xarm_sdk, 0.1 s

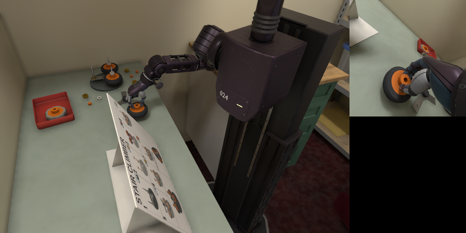R 221 -407 64, 0 0 -100, 91 -42 0, 21, tips 12 22 104, 20 56 105, 5 55 105, -8 33 50, -17 33 45. Base. Camera 629 372 746, -47 -60 -65, -80 61 2
arm.set_servo_cartesian([220.5, -407.0, 64.4, 179.9, -0.2, 65.3])
arm.set_gripper_position(219)
arm.move_thumb(12.4, 22.4, 104.3)
arm.move_index(20.3, 56.5, 105.4)
arm.move_middle(4.7, 55.1, 104.7)
arm.move_ring(-7.8, 33.5, 49.8)
arm.move_little(-17.2, 33.2, 45.4)
base.move(0.0, 0.0, 0.0)

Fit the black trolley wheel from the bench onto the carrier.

arm.set_servo_cartesian([227.2, -457.2, 88.7, 180.3, -0.3, 57.7])
arm.set_gripper_position(63)
arm.move_thumb(16.4, 50.9, 92.7)
arm.move_index(18.0, 40.9, 100.9)
arm.move_middle(4.7, 43.7, 100.1)
arm.move_ring(-7.9, 34.0, 48.4)
arm.move_little(-17.4, 33.2, 43.9)
base.move(0.0, 0.1, 0.0)
